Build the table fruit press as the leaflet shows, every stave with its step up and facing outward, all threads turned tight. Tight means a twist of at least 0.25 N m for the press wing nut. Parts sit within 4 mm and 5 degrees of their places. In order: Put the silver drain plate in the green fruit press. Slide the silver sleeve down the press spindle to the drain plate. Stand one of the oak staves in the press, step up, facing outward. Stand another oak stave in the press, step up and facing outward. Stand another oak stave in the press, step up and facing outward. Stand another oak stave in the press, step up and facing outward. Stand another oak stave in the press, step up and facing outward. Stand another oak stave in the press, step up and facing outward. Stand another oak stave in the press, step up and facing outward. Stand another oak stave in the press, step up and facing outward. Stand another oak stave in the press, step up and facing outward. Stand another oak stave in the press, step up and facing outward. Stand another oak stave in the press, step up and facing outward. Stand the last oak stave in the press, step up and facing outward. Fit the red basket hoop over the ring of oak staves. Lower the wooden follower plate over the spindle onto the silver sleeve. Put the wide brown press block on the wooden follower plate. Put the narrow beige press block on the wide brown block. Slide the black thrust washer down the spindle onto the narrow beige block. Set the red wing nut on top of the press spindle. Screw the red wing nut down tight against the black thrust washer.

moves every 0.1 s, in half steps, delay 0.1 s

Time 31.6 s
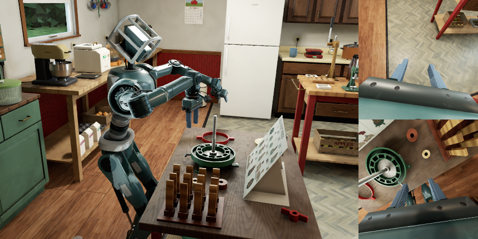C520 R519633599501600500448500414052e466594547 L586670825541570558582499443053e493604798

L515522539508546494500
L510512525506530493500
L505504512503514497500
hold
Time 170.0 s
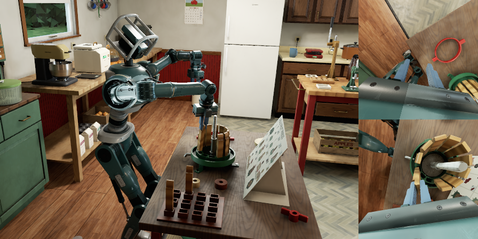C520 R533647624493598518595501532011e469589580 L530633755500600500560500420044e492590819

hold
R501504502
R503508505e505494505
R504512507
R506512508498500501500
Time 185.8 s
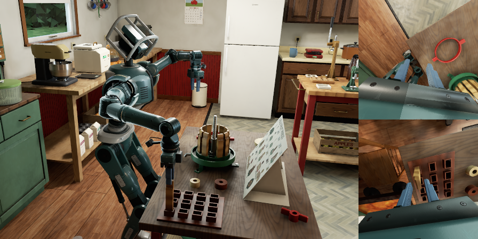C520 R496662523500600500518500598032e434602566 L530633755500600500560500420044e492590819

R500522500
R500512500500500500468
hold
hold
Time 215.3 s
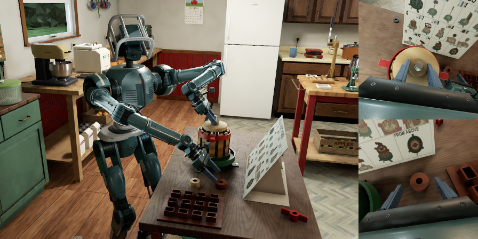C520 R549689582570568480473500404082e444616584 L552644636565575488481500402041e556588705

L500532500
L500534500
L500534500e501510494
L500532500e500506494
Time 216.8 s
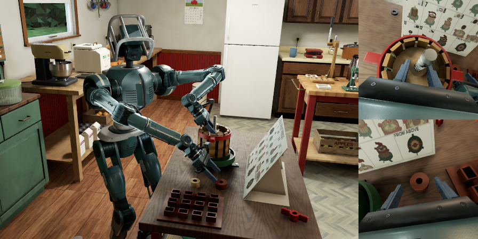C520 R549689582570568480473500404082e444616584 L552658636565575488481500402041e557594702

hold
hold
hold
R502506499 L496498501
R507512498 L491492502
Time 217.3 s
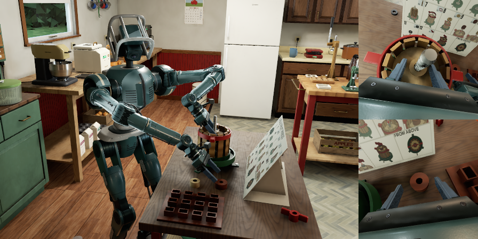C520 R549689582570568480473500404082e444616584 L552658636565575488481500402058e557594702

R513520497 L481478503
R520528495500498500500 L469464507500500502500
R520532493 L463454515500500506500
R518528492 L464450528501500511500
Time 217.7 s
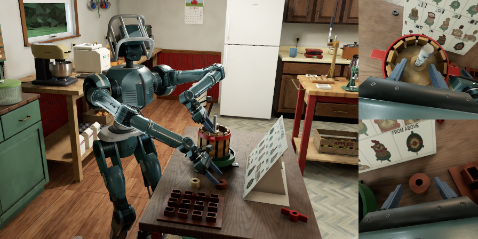C520 R552693581570568480473500404082e447619587 L548653637564576487481500402058e556592701

R514520495 L479452552504500524500
R509512498500500500460 L496460573509500539500
R506504500500500500460 L508466591510500550500
R502502499500500500460 L511468598511500554500
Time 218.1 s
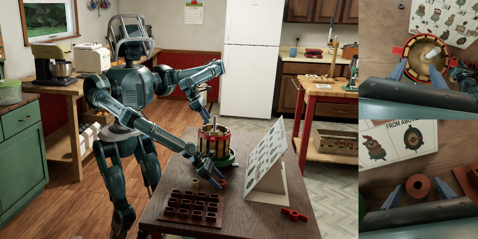C520 R555698580570568481474500404080e451623591 L543643647550586490481500402058e558588714

R500500500500500500460 L511468596512500552500
R498500500500500500460 L512466590510500550500
R500500500500500500490 L511474571508500541500
R500500500500500500490 L506484549505500528500
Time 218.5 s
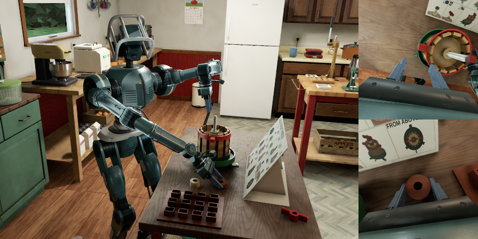C520 R555699580570568481474500404057e451623591 L545636668513599497481500402058e557594741

R500500500500500500490 L502492525505500514500
hold
L502500500
hold
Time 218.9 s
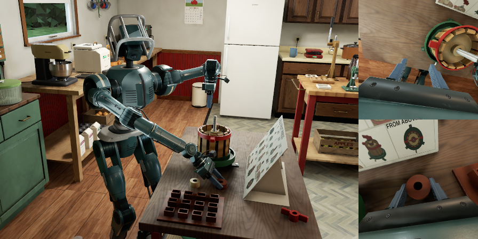C520 R555699580570568481474500404056e451623591 L546633674500600500481500402058e556596747

R500488502
R499474504 L500500500
R500446510500498500500
R499418522500496500500
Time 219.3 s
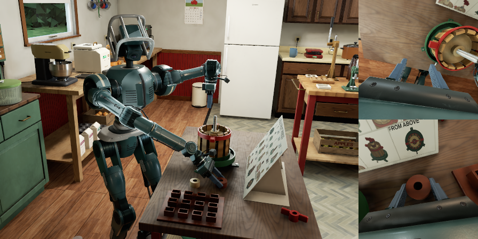C520 R555696580570568481474500404056e451621590 L546633675500600500481500402058e556596747

R499396531500494500500
R497388536500492500500
R498386543502492500500
R496388549502490500500
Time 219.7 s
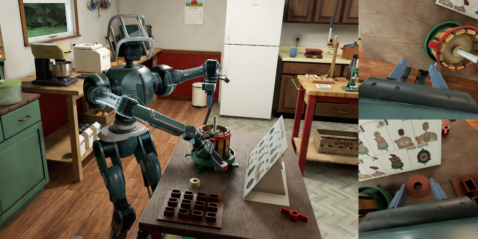C520 R555675586571568484478500403056e447606586 L546633674500600500481500402058e556596747

R496394559500486500500
R497402571500484500500
R496410583500482500500
R495416594500480500500
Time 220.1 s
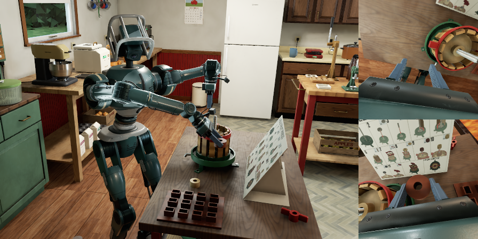C520 R554652599572568491487500401056e444591586 L546633674500600500481500402058e556596747

R494422597500480500500
R494426599500480500500
R494436599500478500500
R494450599500478500500e510470525
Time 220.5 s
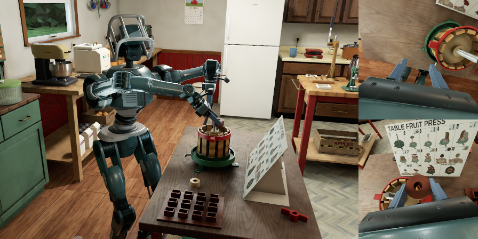C520 R553634620573568502502500400056e444581590 L546633674500600500481500402058e556596747

R494468583500482500500
R496484557500488500500
R497494528
R500498510
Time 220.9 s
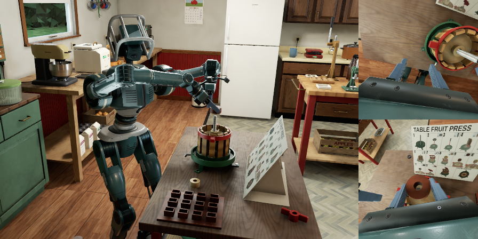C520 R551626637572569511516500401056e446576594 L546633675500600500481500402058e556596747

hold
hold
hold
R500504498
R501510496
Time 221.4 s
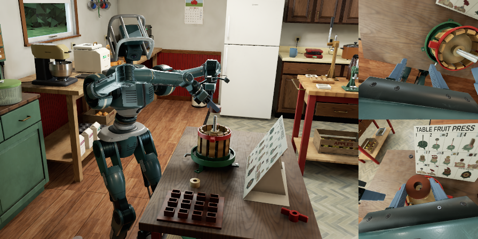C520 R551626639572568512516500401056e446576595 L546633674500600500481500402058e556596747

R501518496502498499500
R501524496
R503528497
R502528499
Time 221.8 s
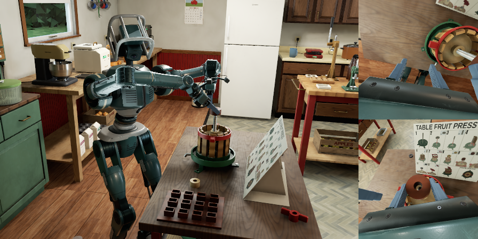C520 R551629638572568513517501401056e447578594 L546633674500600500481500402058e556596747

R500528500
R500528500
R500532500
R500536500
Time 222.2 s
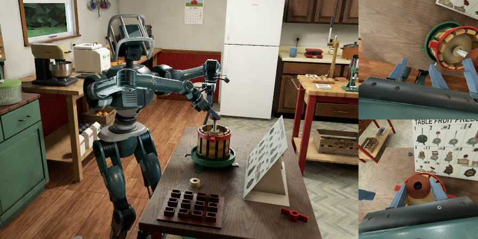C520 R552636638572568513517501401056e448581593 L546633674500600500481500402058e556596747

R500538500
R500540500
R498542500e508514502
R498538500
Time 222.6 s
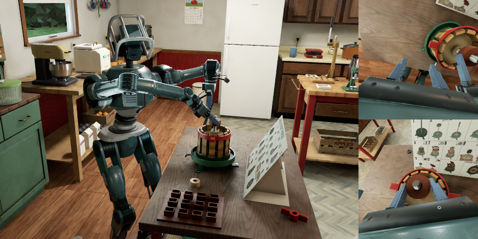C520 R552644638572568513517501401056e450585593 L546633674500600500481500402058e556596747

R500530500
R500526500500500502500
R500518500
R500510500
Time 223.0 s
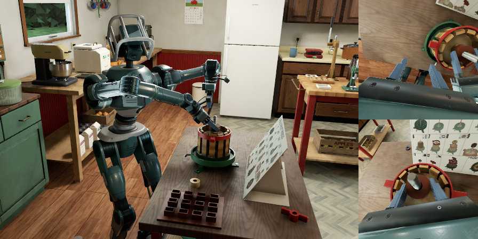C520 R552651638572568513517501401056e451588593 L546633674500600500481500402058e556596747

hold
hold
R500500500500500500500
hold
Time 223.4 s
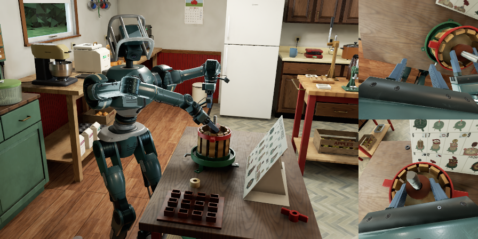C520 R552652638572568513517500401056e451588593 L546633674500600500481500402058e556596747

hold
hold
R500500500500500500518
hold
hold
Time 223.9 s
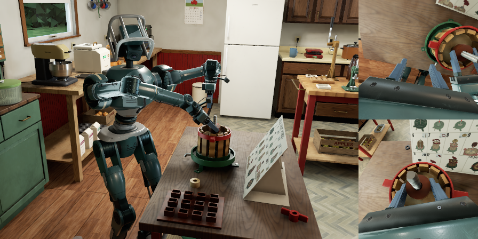C520 R552652638572568513517500401061e451588593 L546633674500600500481500402058e556596747

hold
hold
R496498499
R488494497
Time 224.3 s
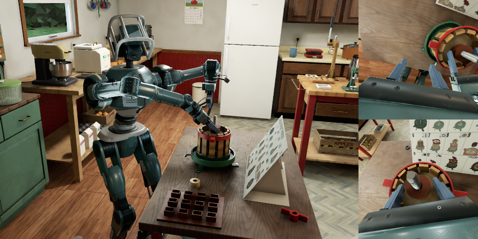C520 R551652638572568513517500401074e451588593 L546633674500600500481500402058e556596747

R474480496502500500500
R459464492 L500500498500500500512
R440458483501506504500 L497502487499502498500
R424458473500510508500 L491506471499506496500
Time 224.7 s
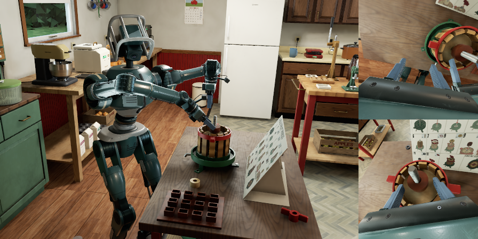C520 R544646636572568513516501401074e446585590 L546633674500600500481500402068e556596747

R411470459499518514500 L486514443498510493500
R403484445499526520500 L480520417497516489500
R396492437500530525500e426456483 L475522401497520487500
R393494434502532525500e423462485 L473524394495520486500
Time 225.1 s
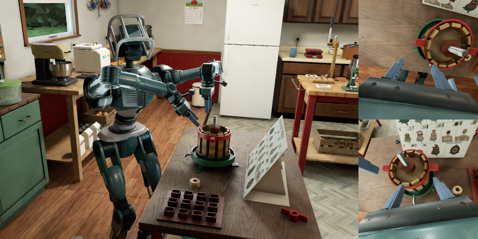C520 R525640626565576501501501400074e432576585 L543637660507600498471500404070e558593735

R391494433504532526500e420472484 L472524392493520486500
R391496433505532528500e417480485 L472524390493522486500
R390496435506534526500 L472524390493522486500
R390496437506534526500 L472524390493522488500
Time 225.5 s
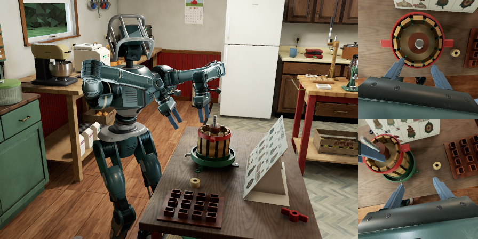C520 R501639612548587490477502403074e414569581 L537642636516598493456500410070e558591712

R388494437508532527500 L473526392491522487500e472500406
R390494437510532525500 L473530394491520487500e468502414
R389494439513532524500 L475542401490518489500
R389494439515532524500e409520500 L479558412492516490500
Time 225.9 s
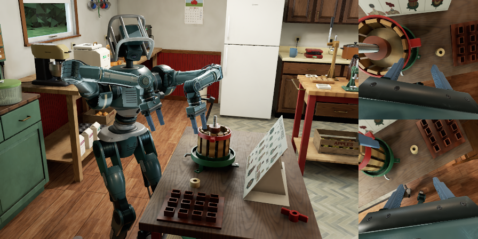C520 R477637598529595486454501411074e395570579 L530648613523596484443500418070e552591691

R391494440515532522500e412524505 L484576426492514492500
R391492440515532522500e416532506 L486588434494514492500
R393492442515532520500e421538509 L487596439494512492500
R400494446516530518500e431538512 L486596441493512494500
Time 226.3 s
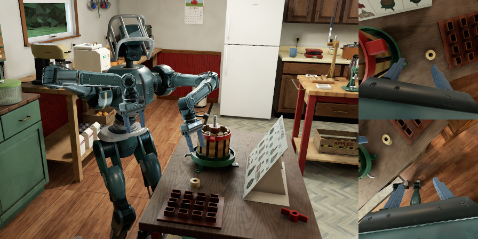C520 R454635585511599492434501425074e375576579 L526665597527594477434501425070e546599677

R422496458513524516500 L487594443493510494500
R447496472510516511500 L489588446493510494500
R471498484504508507500 L492570457495508497500
R489500493501504504500 L497546472497506497500
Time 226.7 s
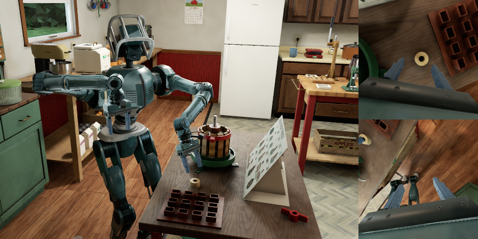C520 R439634578501600500423501436074e363583581 L523685585529591471429500430070e538611667

L499524487
R502500500500500500500
hold
R500500500
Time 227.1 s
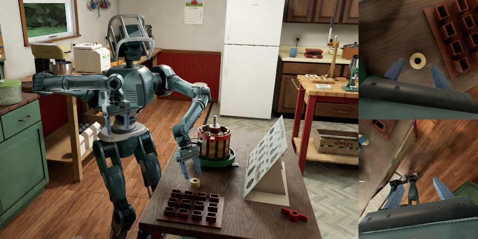C520 R438634577500600500423500436074e363583581 L522689582529591470427500431070e535615664

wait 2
L503506497
L505512495
L508522492
L513530489
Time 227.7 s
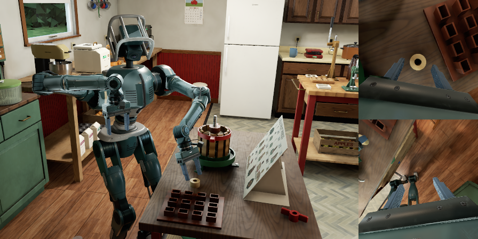C520 R438634577500600500423500436074e363583581 L523691581529591470427500431070e534616664

L511532488
L509526490
L506518493
L505512497498500500460
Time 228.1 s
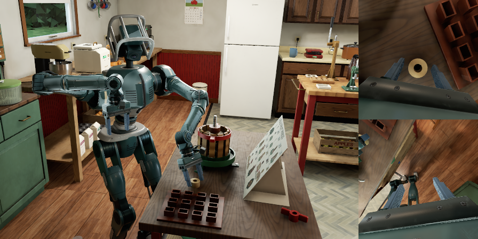C520 R438634577500600500423500436074e363583581 L525697579529591470427500431070e532620662

L502504499498500500460
L500500500500500500460
L500500500500500500460
L500500500500500500460
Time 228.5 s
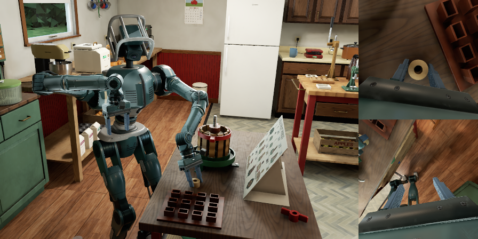C520 R438634577500600500423500436074e363583581 L526698579529591469427500431046e531621662

L500500500500500500490
L500498500500500500490
L501486502500500500490
L504468507
L510440519
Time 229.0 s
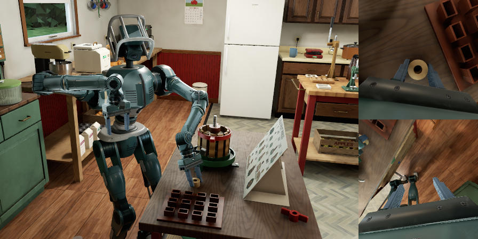C520 R438634577500600500423500436074e363583581 L526697579529590469427500431045e532621663

L515416533
L520400544
L522392551
L524388551
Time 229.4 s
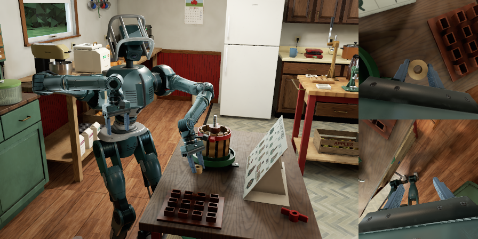C520 R438634577500600500423500436074e363583581 L529681585529590469427500431045e540610669

L524390551
L527394556
L530398561
L533406572
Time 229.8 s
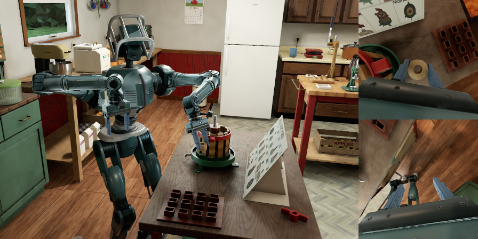C520 R438634577500600500423500436074e363583581 L534657597529590469427500431045e549596682

L537414582
L540420586
L543426591
L543438591
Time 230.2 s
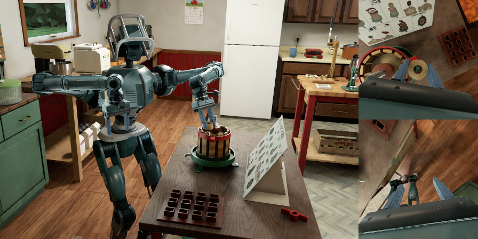C520 R438634577500600500423500436074e363583581 L542638614529590469427500431045e555588700

L540452586
L532470568
L523486547e502498550
L511494523
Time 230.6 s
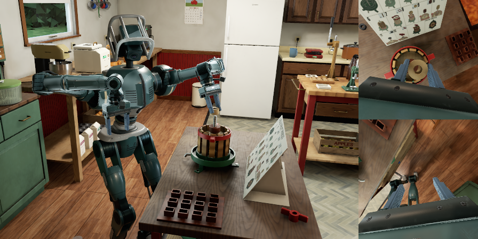C520 R438634577500600500423500436074e363583581 L550627632529590469427499431045e558587719

hold
hold
hold
hold
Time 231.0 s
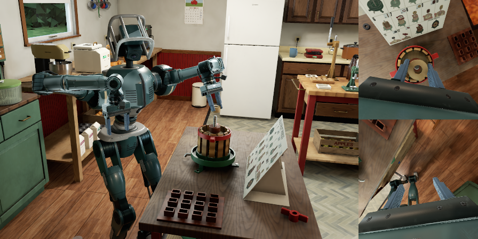C520 R438634577500600500423500436074e363583581 L552626635529591469427500431045e558586723

L500504500
L500510500
L500518500
L500524498
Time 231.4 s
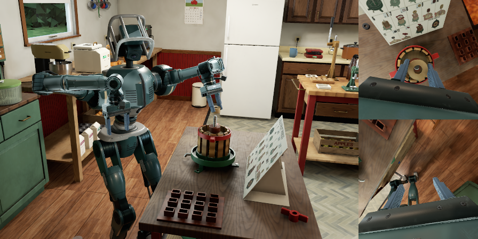C520 R438634577500600500423500436074e363583581 L552627635529591469427500431045e558587723

L500526498
L500526500
L500526500
L500528500
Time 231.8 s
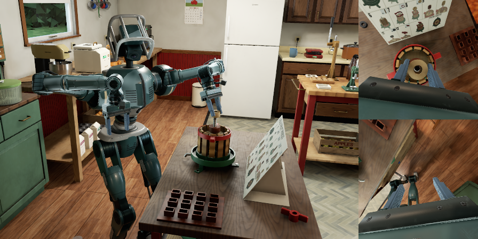C520 R438634577500600500423500436074e363583581 L552633634529591469428500431045e558589723

L500530500
L500530500
L500532500
L500532500
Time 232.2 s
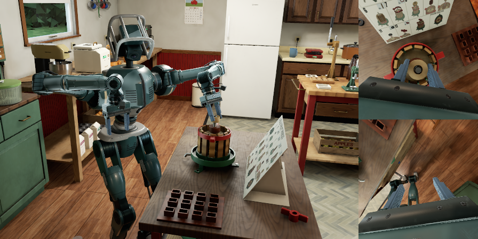C520 R438634577500600500423500436074e363583581 L552640634529591469428500431045e559592723

L500528500
L500524500
L500516500
L500508500
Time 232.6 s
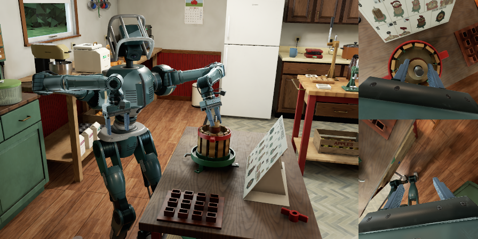C520 R438634577500600500423500436074e363583581 L552646634529591469427500431045e560594722

hold
hold
L500500500
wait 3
L500500500500500500517
hold
hold
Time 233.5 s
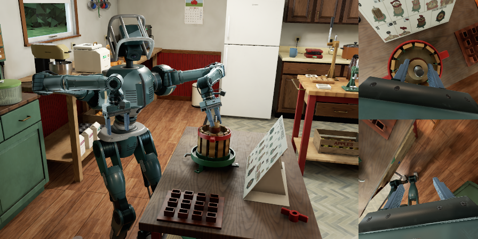C520 R438634577500600500423500436074e363583581 L552646634529591469427500431045e560595722

hold
hold
hold
L500498500
L497494503
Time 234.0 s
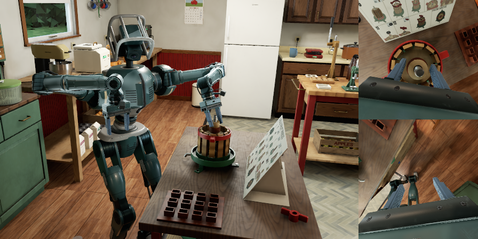C520 R438634577500600500423500436074e363583581 L552646634529591469427500431062e560595722

L492482508
L486462515
L491444520
L506438526499496498500
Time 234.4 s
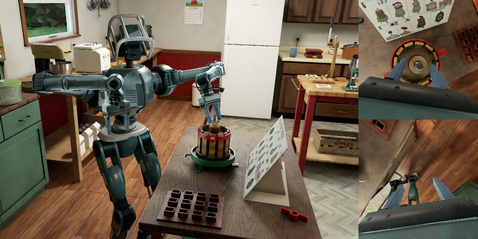C520 R438634577500600500423500436074e363583581 L550640637529591469427500431062e559593724

L534448529497492497504
L569470530493488494500
L595498532494486492500
L607522533494484490500
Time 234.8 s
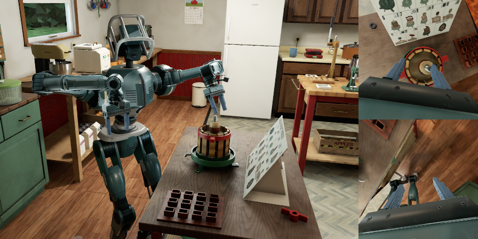C520 R438634577500600500423500436074e363583581 L560631643534588468432500426066e558592731

L610538532492482490500e495524544
L608544531492482490500
L608546531492484490500
L606548531494484490500
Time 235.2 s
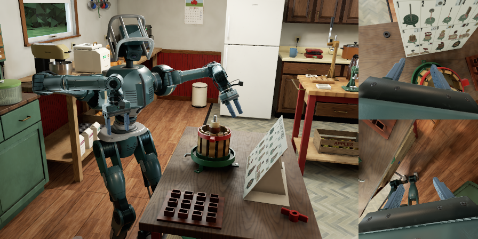C520 R438634577500600500423500436074e363583581 L584639650544584469442500418066e558597741

L606548531494484490500
L606548531494484490500
L605548533495482488500
L604550530495482488500
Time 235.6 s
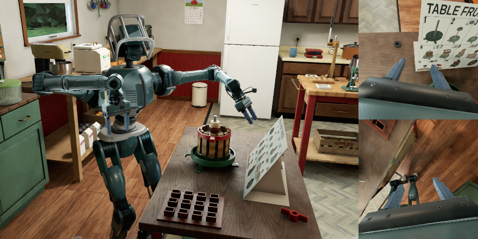C520 R438634577500600500423500436074e363583581 L607649657554579471453500412066e557603745

L598558529495486488500e506514485
L587570524494488490500
L575582521496488493500
L565594519498488493500
